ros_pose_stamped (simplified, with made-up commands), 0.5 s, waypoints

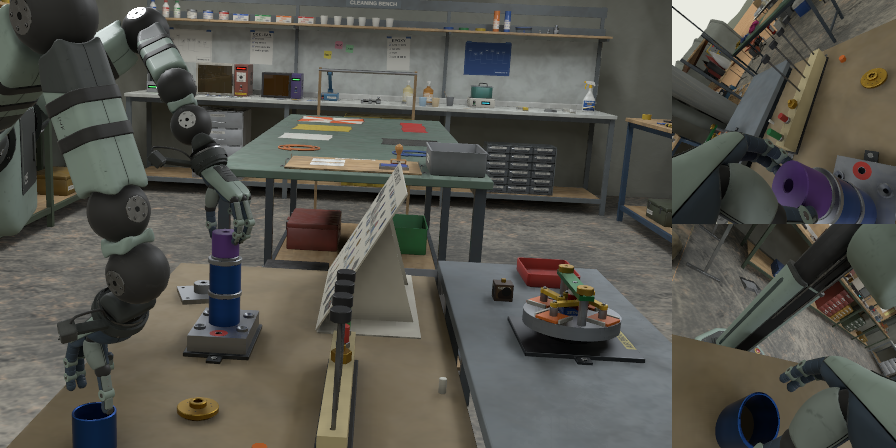R 251 -379 75, 0 0 -100, -49 87 0, 73, tips 13 -4 104, 20 82 105, 5 82 105, -8 34 55. L 444 -20 192, -2 0 -100, -70 72 1, 40, tips 13 -13 105, 20 -66 106, 5 -65 105, -9 -36 47. Base. Camera 334 -1346 502, 22 95 -21, 98 -21 4
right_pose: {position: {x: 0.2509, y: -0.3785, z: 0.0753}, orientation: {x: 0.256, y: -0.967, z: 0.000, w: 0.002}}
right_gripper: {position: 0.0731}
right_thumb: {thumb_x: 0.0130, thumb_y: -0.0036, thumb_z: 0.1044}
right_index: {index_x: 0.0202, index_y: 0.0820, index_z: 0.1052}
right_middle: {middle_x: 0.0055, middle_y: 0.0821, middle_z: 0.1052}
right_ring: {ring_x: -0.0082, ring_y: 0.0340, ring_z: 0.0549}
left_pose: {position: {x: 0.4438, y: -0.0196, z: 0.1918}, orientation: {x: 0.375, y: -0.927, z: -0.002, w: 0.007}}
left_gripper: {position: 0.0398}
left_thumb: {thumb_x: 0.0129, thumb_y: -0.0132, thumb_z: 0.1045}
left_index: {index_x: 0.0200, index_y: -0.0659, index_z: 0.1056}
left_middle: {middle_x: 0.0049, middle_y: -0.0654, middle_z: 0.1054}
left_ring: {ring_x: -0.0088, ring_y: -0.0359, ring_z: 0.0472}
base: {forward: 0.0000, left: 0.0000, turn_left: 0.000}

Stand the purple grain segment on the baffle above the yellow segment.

right_pose: {position: {x: 0.2536, y: -0.3794, z: 0.0575}, orientation: {x: 0.256, y: -0.967, z: 0.000, w: 0.002}}
right_gripper: {position: 0.0608}
right_thumb: {thumb_x: 0.0130, thumb_y: 0.0024, thumb_z: 0.1044}
right_index: {index_x: 0.0202, index_y: 0.0746, index_z: 0.1052}
right_middle: {middle_x: 0.0055, middle_y: 0.0757, middle_z: 0.1052}
right_ring: {ring_x: -0.0082, ring_y: 0.0341, ring_z: 0.0548}
left_pose: {position: {x: 0.4444, y: -0.0194, z: 0.1922}, orientation: {x: 0.375, y: -0.927, z: -0.003, w: 0.007}}
left_gripper: {position: 0.0414}
left_thumb: {thumb_x: 0.0130, thumb_y: -0.0121, thumb_z: 0.1045}
left_index: {index_x: 0.0200, index_y: -0.0669, index_z: 0.1055}
left_middle: {middle_x: 0.0049, middle_y: -0.0665, middle_z: 0.1054}
left_ring: {ring_x: -0.0088, ring_y: -0.0356, ring_z: 0.0479}
base: {forward: 0.0001, left: 0.0000, turn_left: 0.000}
